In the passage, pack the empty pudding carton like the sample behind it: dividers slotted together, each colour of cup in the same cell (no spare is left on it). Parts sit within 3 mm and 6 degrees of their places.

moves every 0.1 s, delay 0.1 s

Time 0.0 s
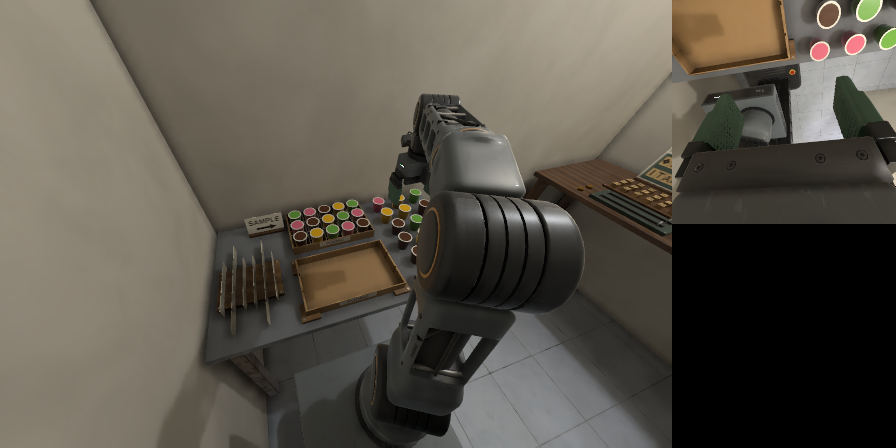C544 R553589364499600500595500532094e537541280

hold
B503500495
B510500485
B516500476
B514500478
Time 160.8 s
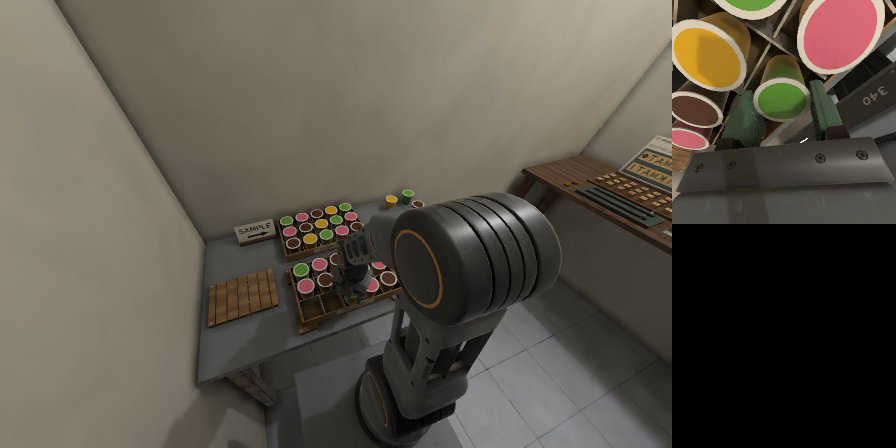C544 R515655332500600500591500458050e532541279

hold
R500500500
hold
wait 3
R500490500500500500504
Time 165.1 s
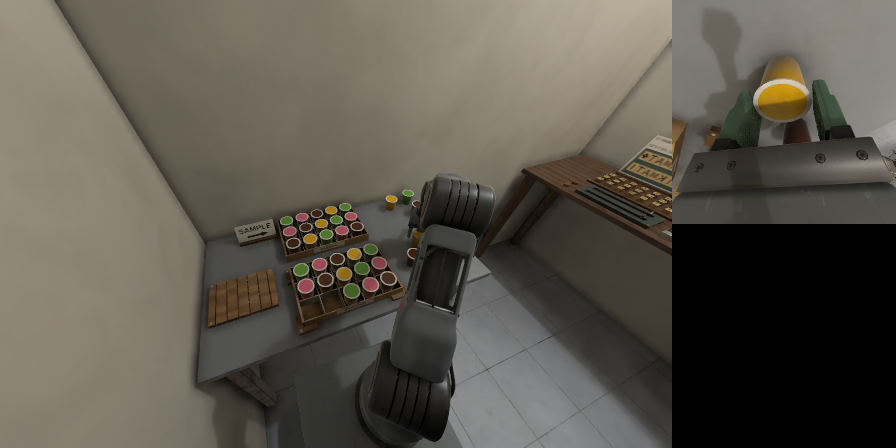C544 R582656391500600500591500458052e555564322

R500500500500500500497
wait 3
R500488500
R499476499
R496462497
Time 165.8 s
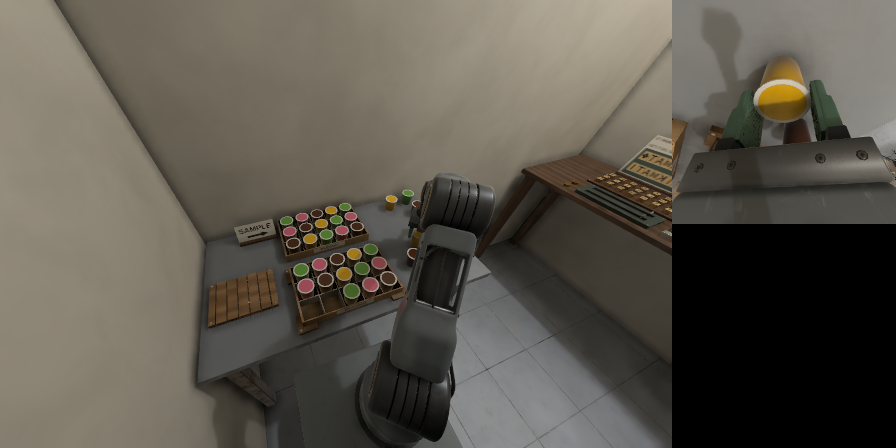C544 R582653391500600500591500458050e554562320

R491457493
R478462483
R466476473
R459489468
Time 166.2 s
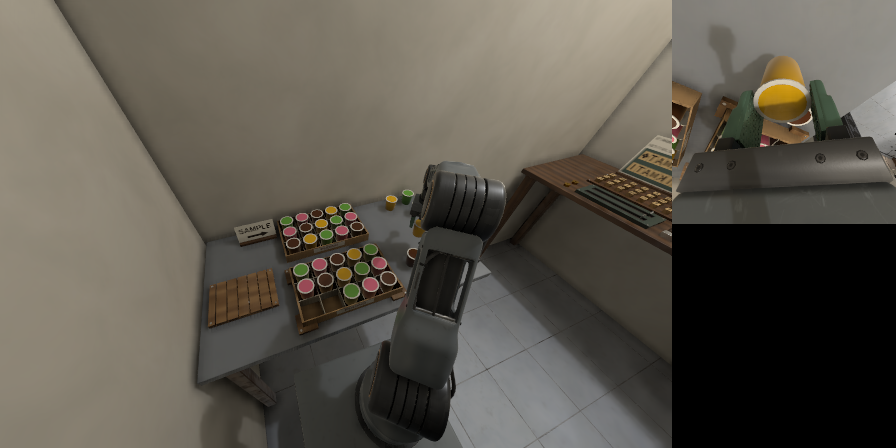C544 R575638386500600500591500458050e549553310

R457497465
R456501465
R456501465
R456501465
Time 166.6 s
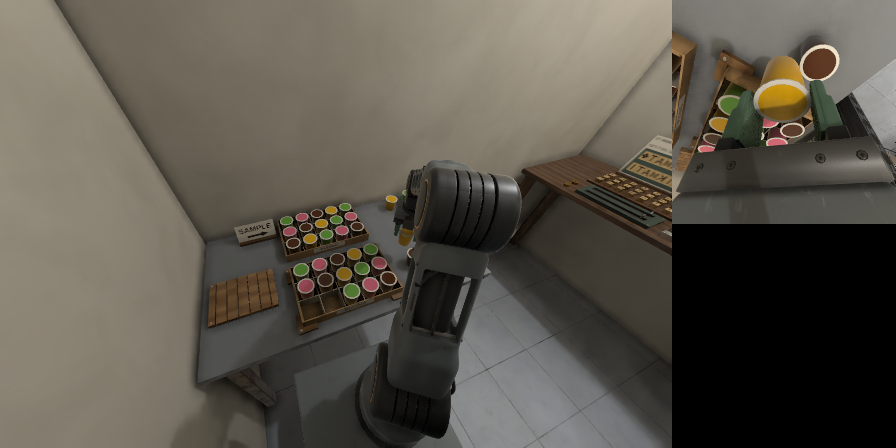C544 R560636374500600500591500458050e542547300

R456501465
R456501466
R456501465
R456501465
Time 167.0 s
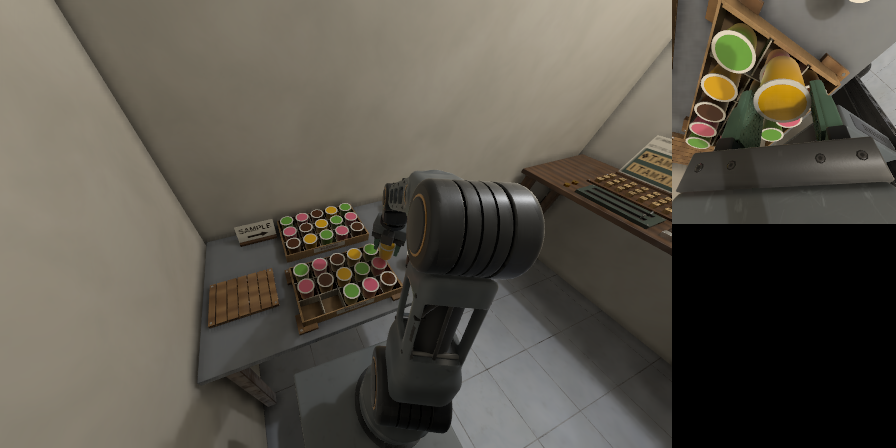C544 R542637360500600500591500458050e536542287

R457501466
R456501465
R456501465
R455501465
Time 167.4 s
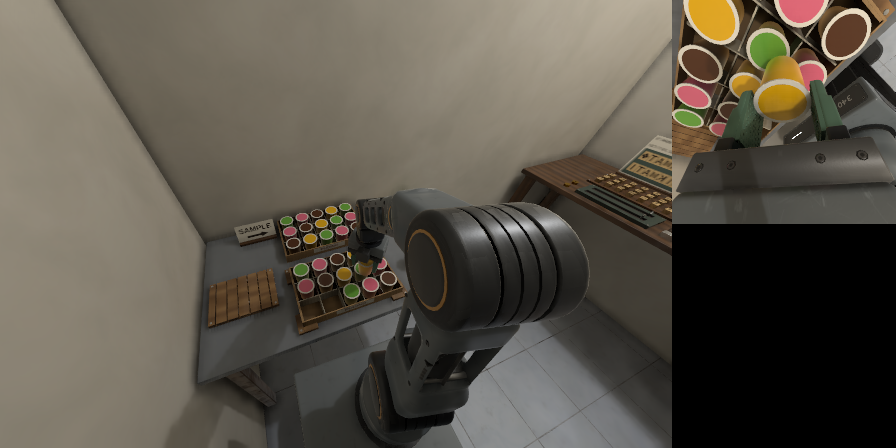C544 R521637343500600500591500458050e534540272

R457502467500500501500
R461507470
R468514475
R480519485
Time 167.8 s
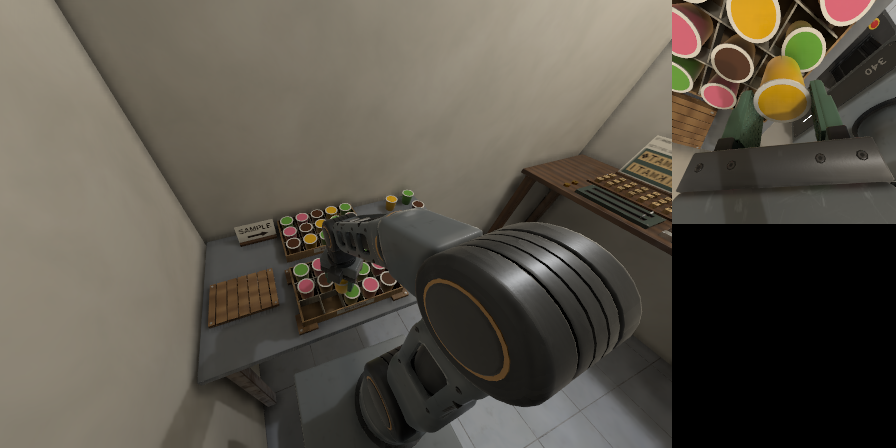C544 R506638331500600501591500458050e536540268

R490519494
R497512499
R499505500
hold
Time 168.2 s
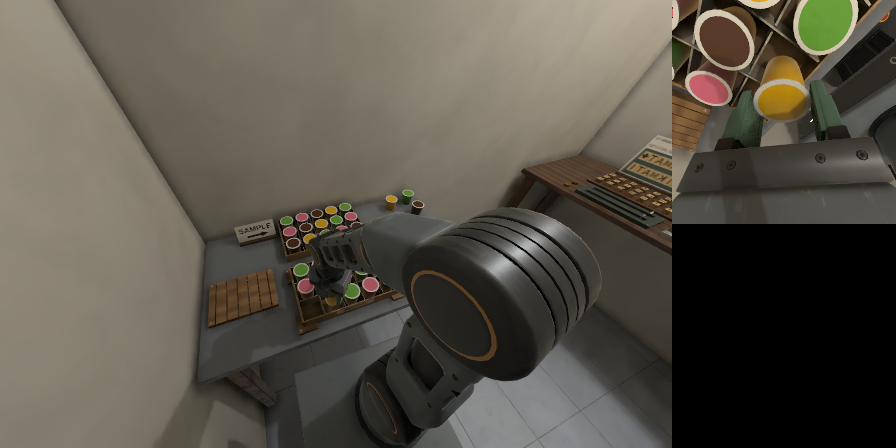C544 R500645327500600500591500458050e534540271

hold
R500508500
R500516500
R500520500
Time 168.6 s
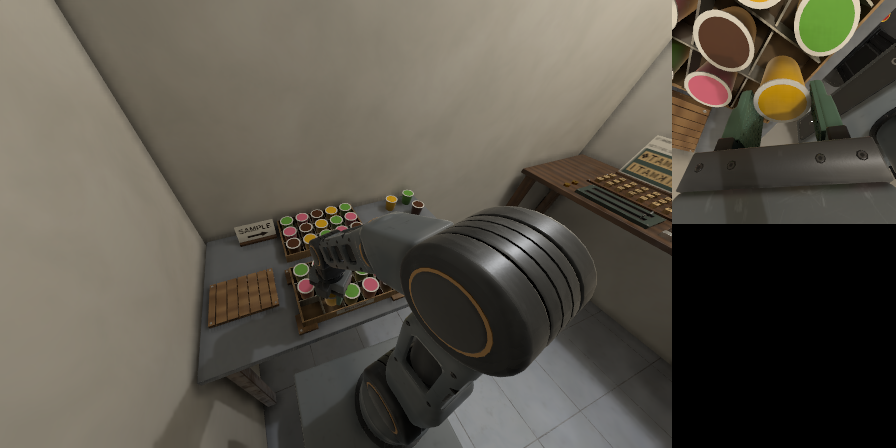C544 R500646327500600500591501458050e533540272

R500519500
R500515500
R500510501500500500510
hold
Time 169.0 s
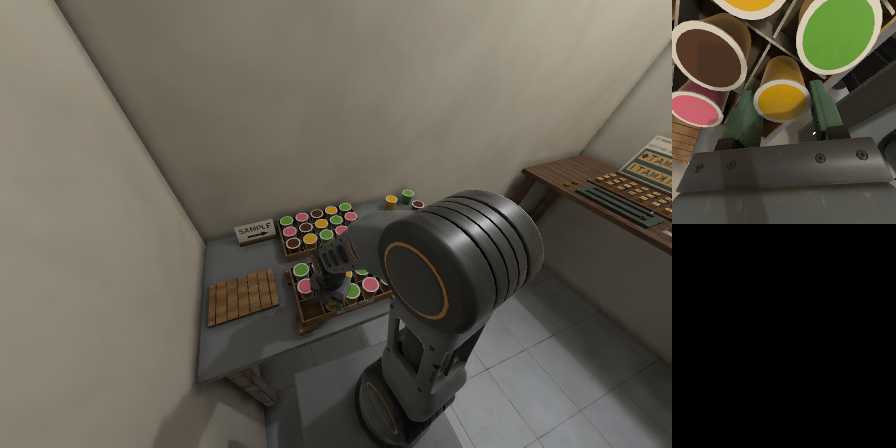C544 R500655327500600500591500458050e529541279

hold
hold
hold
hold
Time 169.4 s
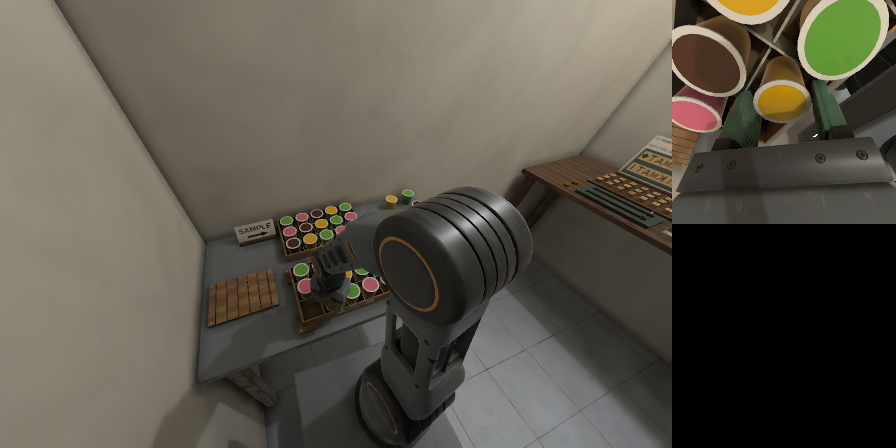C544 R500656327500600500591500458059e529541280

hold
hold
R500489500500500500504
R503478501
R514474508
